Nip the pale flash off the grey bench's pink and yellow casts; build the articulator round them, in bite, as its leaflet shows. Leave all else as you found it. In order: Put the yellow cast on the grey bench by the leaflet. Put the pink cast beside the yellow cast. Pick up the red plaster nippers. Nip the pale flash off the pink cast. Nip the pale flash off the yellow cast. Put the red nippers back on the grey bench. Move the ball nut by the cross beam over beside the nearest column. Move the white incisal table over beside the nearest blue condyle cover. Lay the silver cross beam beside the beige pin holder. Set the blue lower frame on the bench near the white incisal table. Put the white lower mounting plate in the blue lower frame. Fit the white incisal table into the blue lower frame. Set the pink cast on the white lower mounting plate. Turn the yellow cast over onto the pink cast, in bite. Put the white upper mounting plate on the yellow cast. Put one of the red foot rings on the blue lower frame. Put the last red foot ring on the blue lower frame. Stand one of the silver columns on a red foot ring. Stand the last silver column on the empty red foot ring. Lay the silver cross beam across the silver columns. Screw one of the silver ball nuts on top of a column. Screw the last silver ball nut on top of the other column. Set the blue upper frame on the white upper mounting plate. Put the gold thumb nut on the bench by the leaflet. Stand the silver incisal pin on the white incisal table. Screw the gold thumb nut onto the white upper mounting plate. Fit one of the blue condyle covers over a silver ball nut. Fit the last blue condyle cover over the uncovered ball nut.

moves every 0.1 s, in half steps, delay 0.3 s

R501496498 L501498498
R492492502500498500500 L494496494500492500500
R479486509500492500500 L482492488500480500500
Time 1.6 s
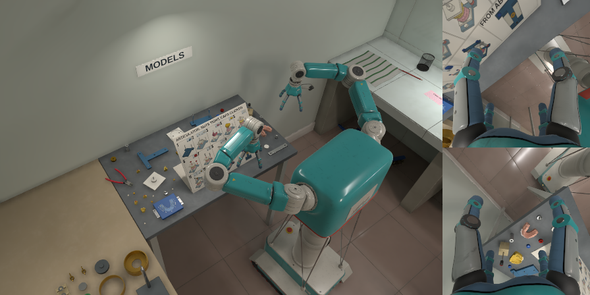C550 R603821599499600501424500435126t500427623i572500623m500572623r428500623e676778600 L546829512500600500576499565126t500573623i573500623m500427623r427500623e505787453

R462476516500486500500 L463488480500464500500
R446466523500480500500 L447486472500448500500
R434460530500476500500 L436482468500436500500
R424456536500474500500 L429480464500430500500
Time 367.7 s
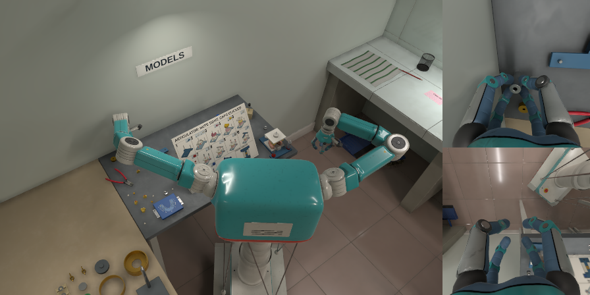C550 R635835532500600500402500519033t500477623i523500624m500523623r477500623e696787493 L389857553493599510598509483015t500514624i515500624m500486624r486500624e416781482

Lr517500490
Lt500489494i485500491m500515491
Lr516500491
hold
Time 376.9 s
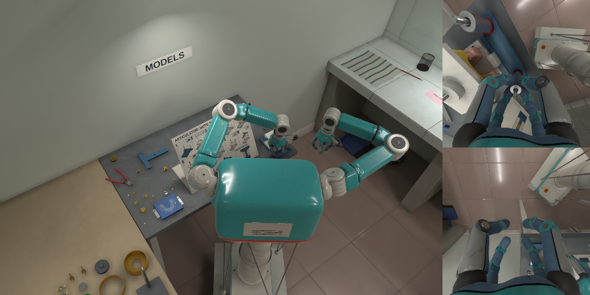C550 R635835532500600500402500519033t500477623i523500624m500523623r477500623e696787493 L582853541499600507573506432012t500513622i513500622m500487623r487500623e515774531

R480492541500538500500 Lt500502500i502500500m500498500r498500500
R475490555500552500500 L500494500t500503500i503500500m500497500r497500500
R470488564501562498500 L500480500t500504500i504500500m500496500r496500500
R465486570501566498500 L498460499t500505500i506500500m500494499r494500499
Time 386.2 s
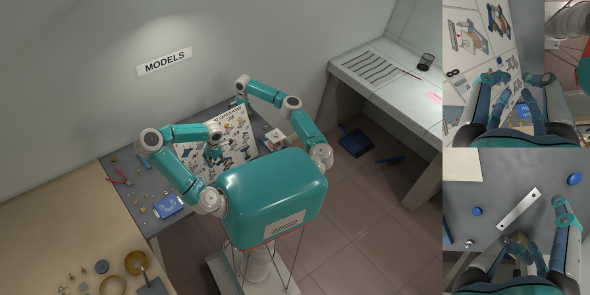C550 R538850608500600500514500599002t500523586i576500621m500539623r430500622e596798564 L503829504500600500594500465029t500522623i521500623m500479623r479500623e441756471

R494536494r497500499
R499530497
R499522497
R499514497
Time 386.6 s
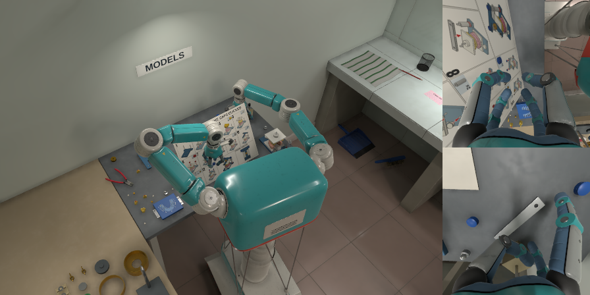C550 R535857606500600500513500599002t500523585i579500620m500539623r422500621e595802564 L503829504500600500594500465029t500522623i521500623m500479623r479500623e441756471

R501508498
Rm500501500
Rm500502500
hold
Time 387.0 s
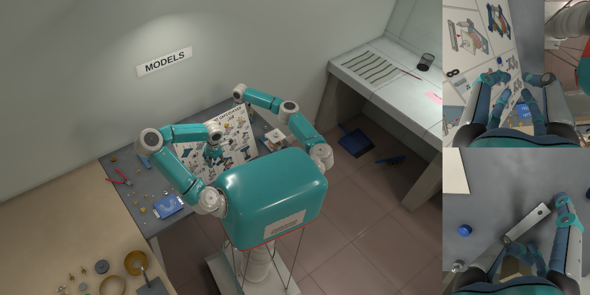C550 R535863606500600500513500599002t500523585i579500620m500539623r421500620e594806563 L503829504500600500594500465029t500522623i521500623m500479623r479500623e441756471

R501502498m500503501
Rm500504502
Rm500505502
R501500498
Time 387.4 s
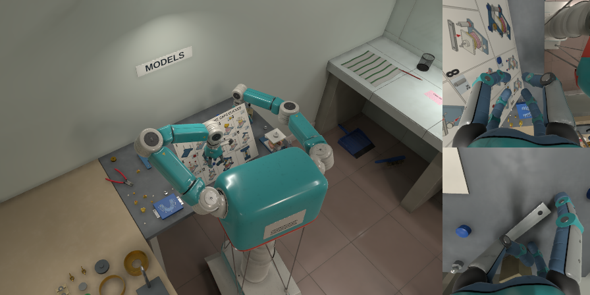C550 R535863606499600500513500599002t500523585i579500620m500539622r421500620e595806563 L503829504500600500594500465029t500522623i521500623m500479623r479500623e441756471

Rm500506502
hold
Rm500507501
hold
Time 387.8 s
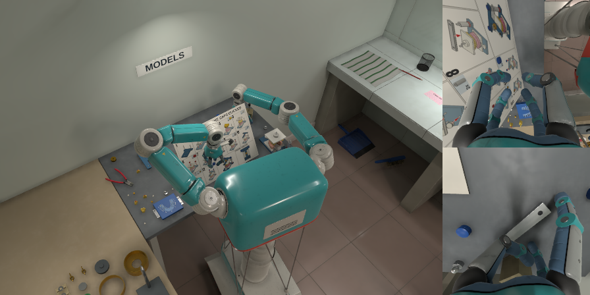C550 R535863606500600501513499599002t500523585i579500620m500539623r421500620e594806563 L503829504500600500594500465029t500522623i521500623m500479623r479500623e441756471

R502502501i494500503m500507500r505500502
Ri490500503m500507499r507500502
Ri490500503m500507499r508500503
Ri492500502m500505499r508500502
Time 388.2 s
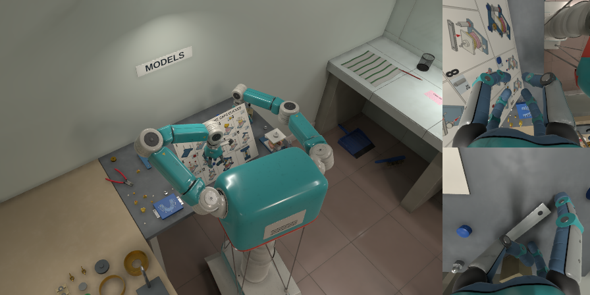C550 R535863606500600501513500599003t500523585i579500620m500540624r421500620e594806563 L503829504500600500594500465029t500522623i521500623m500479623r479500623e441756471

Ri492500501m500503500r507500501
Ri492500501m500500501r506500501
Ri492500501m500497502r507500501
Ri490500501m500494502r509500501
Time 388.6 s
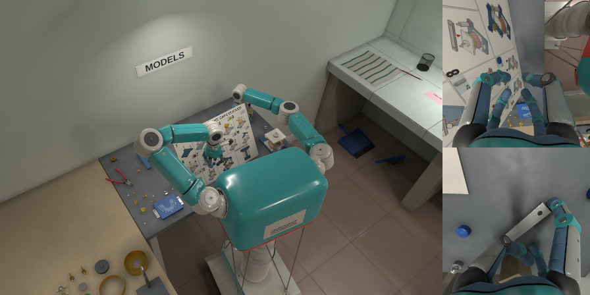C550 R535863606499600500513500599006t500523585i569500623m500543622r429500623e594806563 L503829504500600500594500465029t500522623i521500623m500479623r479500623e441756471

Ri488500501m500492502r510500501
R502502496498500499500m500490502
R502502496m500489500r510500502
Rm500489499r511500503
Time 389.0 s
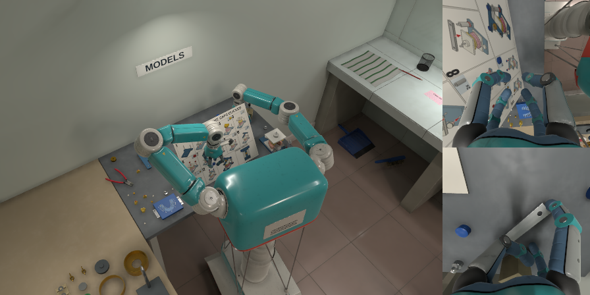C550 R535863606499600501513499599005t500523585i565500623m500542623r432500623e594806563 L503829504500600500594500465029t500522623i521500623m500479623r479500623e441756471

hold
R501500494
R501486494e499488502
R502468496m500509499
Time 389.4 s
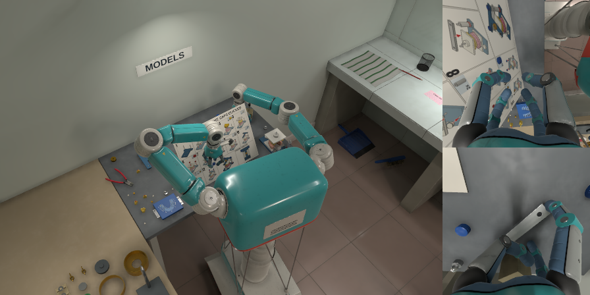C550 R535863606500600501513499599000t500523585i564500623m500536624r431500622e594806563 L503829504500600500594500465029t500522623i521500623m500479623r479500623e441756471

R504446502
R505428503m500508500
R509410505
R517402507500498500500
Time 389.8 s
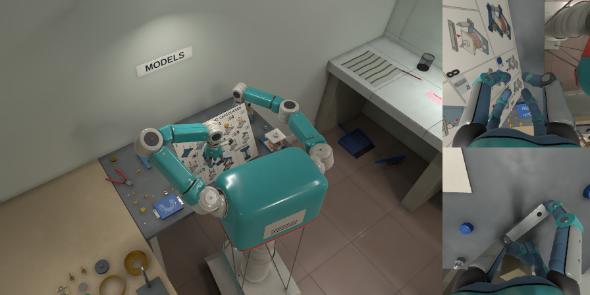C550 R535861606500600500513500599000t500523585i564500623m500532624r431500622e595803564 L503829504500600500594500465029t500522623i521500623m500479623r479500623e441756471

R527404505500492500500
R537412504500480500500
R541428499500456500500e538458505
R543444496500434500500
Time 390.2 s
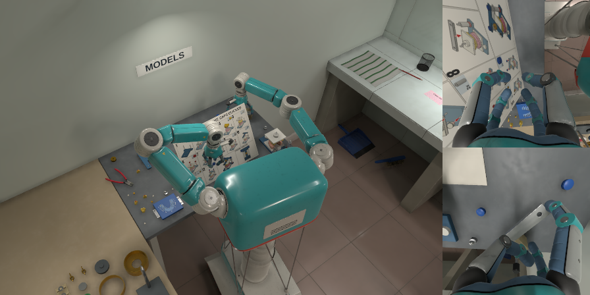C550 R537843607500600500512500599003t500524585i564500623m500540623r431500622e596795564 L503829504500600500594500465029t500522623i521500623m500479623r479500623e441756471

R545458488499426502500
R549466481499424502500
R554474477500422500500
R552478471500422500500
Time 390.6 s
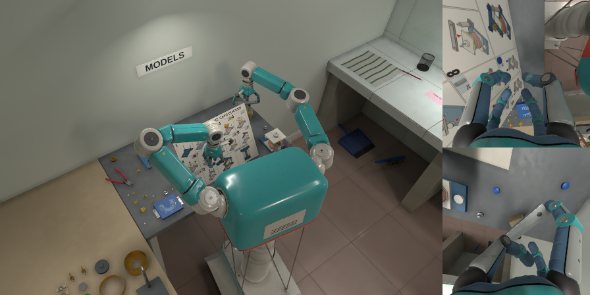C550 R546828608500600500482500598003t500523585i564500623m500540623r431500622e603786565 L503829504500600500594500465029t500522623i521500623m500479623r479500623e441756471

R550484466498424499500
R549488463497424501500
R547494459497422501500e565496494
R544494456500422500500e561496492
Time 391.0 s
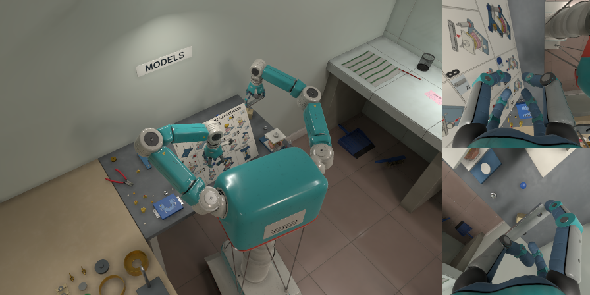C550 R557822603500600500431500572003t500523585i564500623m500540623r431500622e618785567 L503829504500600500594500465029t500522623i521500623m500479623r479500623e441756471

R542496452500424500500
R540498451499424502500
R538500450497422501500
R536500449498422499500
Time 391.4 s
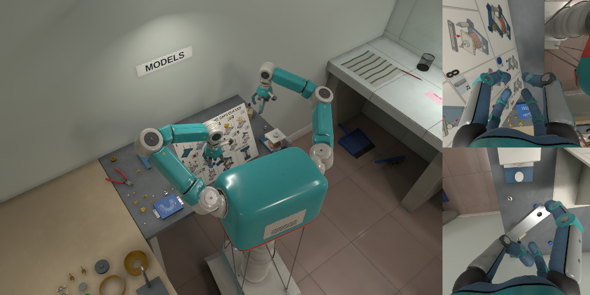C550 R567821595500600500402500522003t500523585i564500623m500540623r431500622e631784566 L503829504500600500594500465029t500522623i521500623m500479623r479500623e441757471

R533500447500424500500
R531502446499424502500e542500486
R531504446497424501500e540500485
R529502445498424499500e534504487
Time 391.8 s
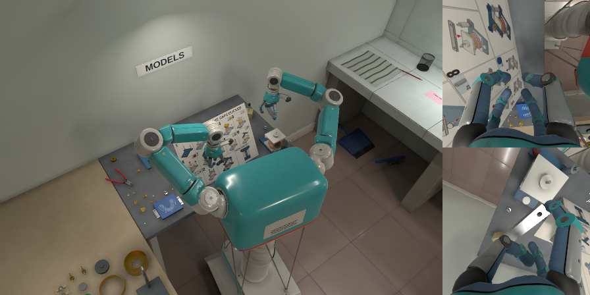C550 R575822584500600499407500464003t500523585i564500623m500540623r431500622e642786564 L503829504500600500594500465029t500522623i521500623m500479623r479500623e441757471

R526504444500422500500e533502486
R524504443499422502500
R524508443497424501500
R521510443497424501500
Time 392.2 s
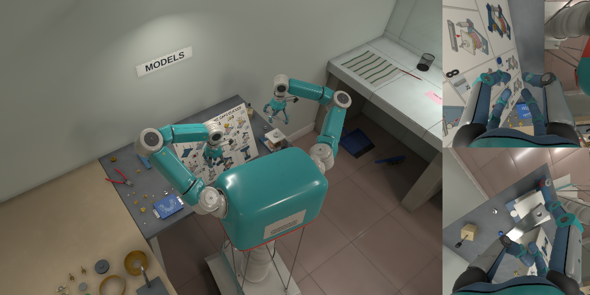C550 R582823572501600499441500419003t500523585i564500623m500540623r431500622e651787561 L503829504500600500594500465029t500522623i521500623m500479623r479500623e441757471

R519512444498422499500
R519516444498424499500
R516520454499434502500
R512524465499446502500
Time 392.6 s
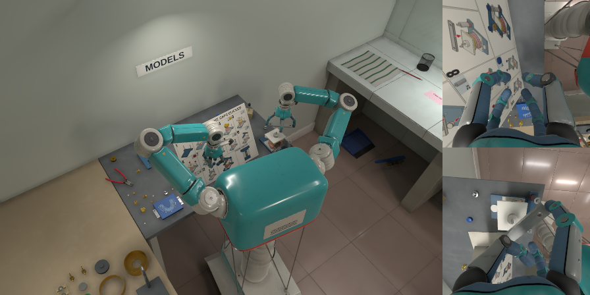C550 R587825560500600499496499400003t500523585i564500623m500540623r431500622e658788558 L503829504500600500594500465029t500522623i521500623m500479623r479500623e441756471

R508526477500466500500
R503526486500484500500
R501520494
R501512498
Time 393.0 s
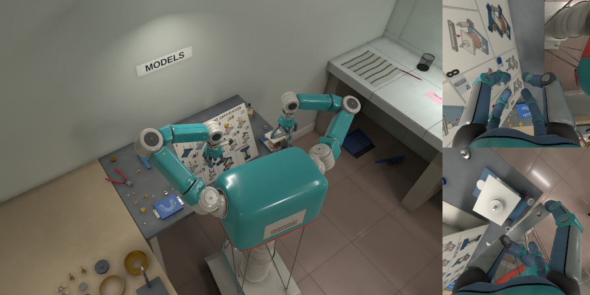C550 R590830550501600499544499410003t500523585i564500623m500540624r431500622e661790556 L503829504500600500594500465029t500522623i521500623m500479623r479500623e441756471

hold
hold
hold
hold
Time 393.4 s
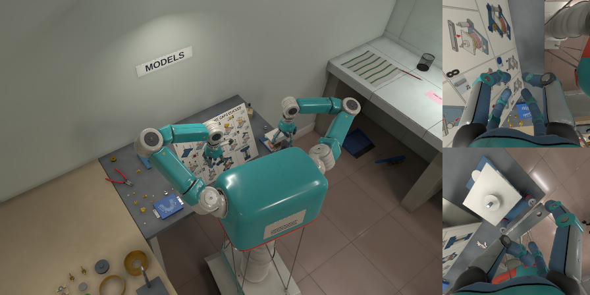C550 R591835549501600499551499414003t500523585i564500623m500540623r431500622e662793556 L503829504500600500594500465029t500522623i521500623m500479623r479500623e441756471

hold
R501506498
R503514499498500499500
R503520499
